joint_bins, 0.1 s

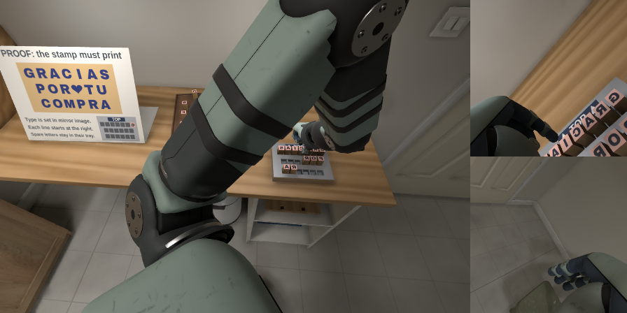R joints 170 65 38 136 82 1 -10, 398 -341 203, 0 0 -100, 94 -35 0, 81, tips 13 -10 103, 18 89 104, 3 90 105, -11 90 102. L joints 145 -5 8 123 37 -6 61, 462 281 93, 2 2 -100, -49 -87 -3, 12, tips 12 -22 104, 13 -56 106, 5 -37 61, -8 -33 55. Torso joints 717. Base. Head 58 54. Camera 91 59 580, 31 50 -81, 85 -53 0

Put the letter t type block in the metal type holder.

128 128 128 128 128 128 128 255 128 128 128 128 128 128 128 128 128 128 128 128 128 135 120 130 130 124 134 38 128 128 128 128 128 128 128 128 128 128 128 128 128 128 128 128 128 128
